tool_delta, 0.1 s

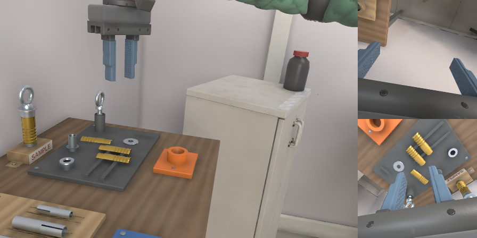R -103 119 578, 1 100 0, -64 1 -77, 36. L -331 64 -20, 0 100 0, -16 0 -99, 110. Base. Camera 302, 3 33 94, 100 -9 0

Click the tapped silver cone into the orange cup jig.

R465517539500499537498 L500500500500500500500 B500500500
